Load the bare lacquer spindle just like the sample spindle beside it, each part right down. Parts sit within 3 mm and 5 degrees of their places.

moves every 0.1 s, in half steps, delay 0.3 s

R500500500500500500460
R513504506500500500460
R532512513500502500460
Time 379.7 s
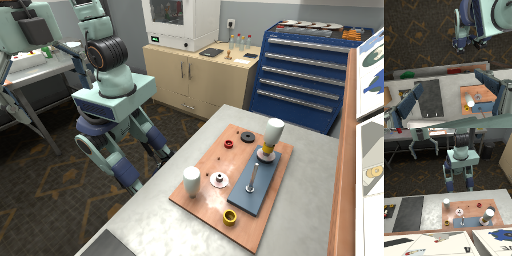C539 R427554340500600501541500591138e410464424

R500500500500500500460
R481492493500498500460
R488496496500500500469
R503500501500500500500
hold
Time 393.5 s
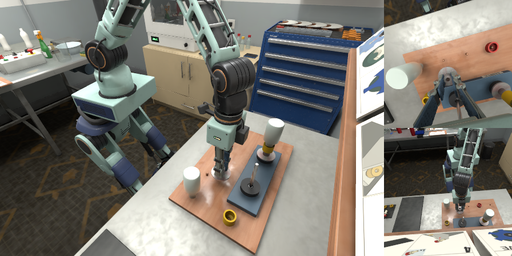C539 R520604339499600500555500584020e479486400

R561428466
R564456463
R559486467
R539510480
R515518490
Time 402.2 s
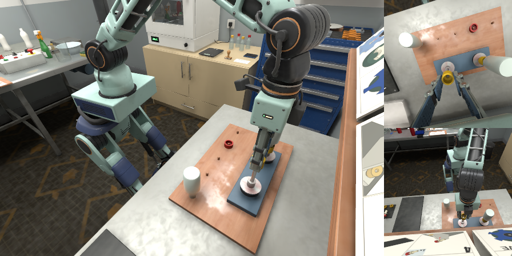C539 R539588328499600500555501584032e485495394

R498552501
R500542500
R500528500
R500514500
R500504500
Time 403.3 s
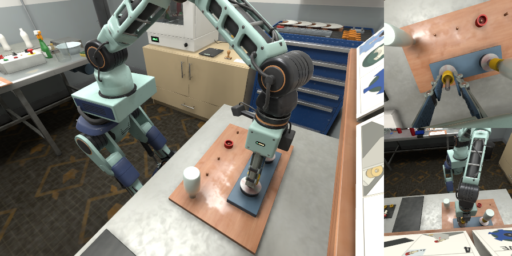C539 R539604328499600500555500584032e489500392

hold
hold
R492492503
R479480511
R457466518
R435456520
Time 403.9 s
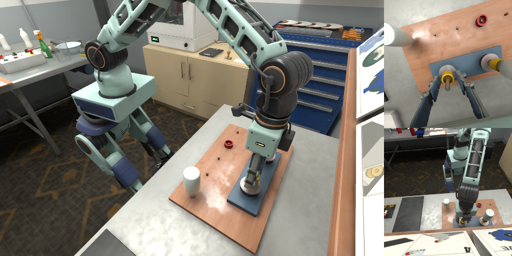C539 R539604328499600500555500584047e489500392

R419452519
R412454511
R409458499501500502521
R407462488
R413474480
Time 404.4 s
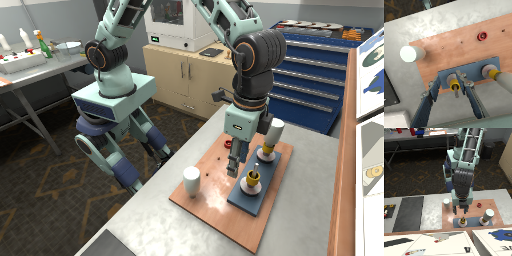C539 R525595333500600500555500584047e479487398

R424492475
R447510477e491498494
R471520485
R488520493
R496510498498500501500
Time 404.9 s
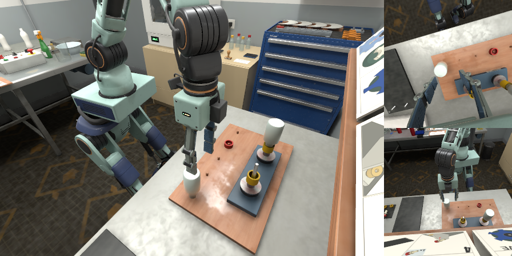C539 R501587330500600500555500584068e465477399

R500502500
hold
hold
R500516500
R500534500
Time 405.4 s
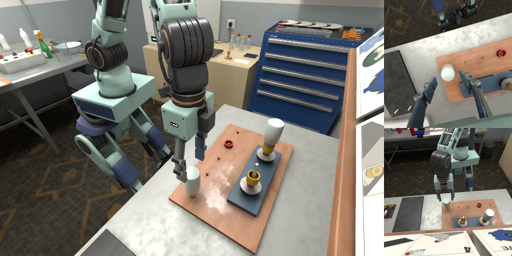C539 R497590328500600500555500584068e466478398

R502546499
R502546499
R500536500
R500524500
R500512500
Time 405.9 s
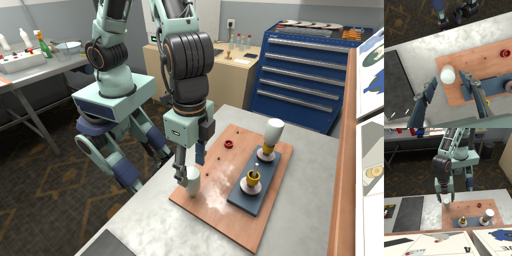C539 R498598327499600500555501584068e469481395

hold
hold
R500500500500500500472
hold
hold
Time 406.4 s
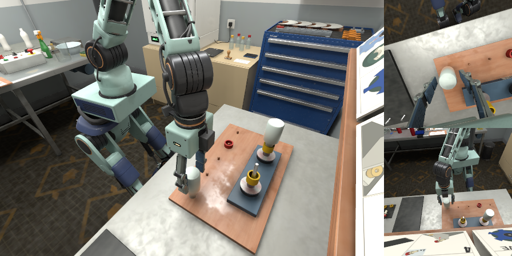C539 R498603327499600500555501584068e470482394

hold
hold
hold
hold
hold
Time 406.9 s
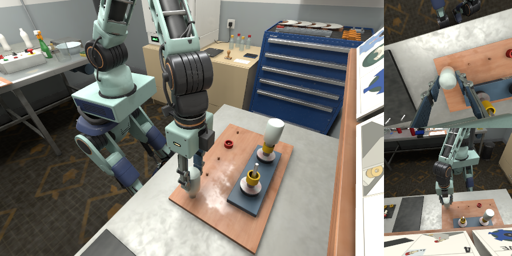C539 R498603327499600500555501584045e470482394

R500478500
R500452500
R500430500
R507422500
R532424501
R560436502
R582446502
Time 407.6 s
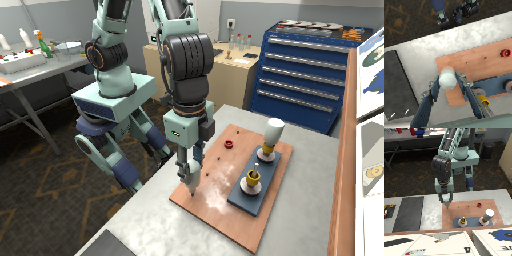C539 R498594327499600500555501584045e467479397

R592448503
R595454503
R599456503e547536491
R596462502
R587472502
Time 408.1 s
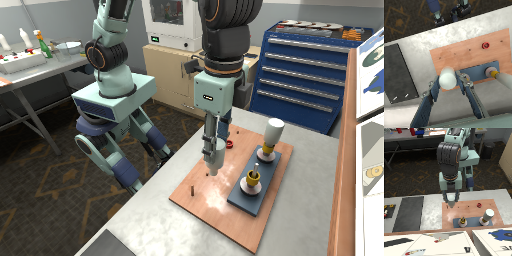C539 R514576328498600500555501583045e470480399

R557490499
R529504501
hold
R502500499
hold
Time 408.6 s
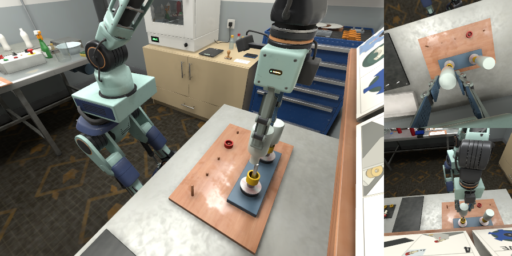C539 R538567328498600499555502583045e482491395

R500500500
hold
R500506500
R500514500
R500522500
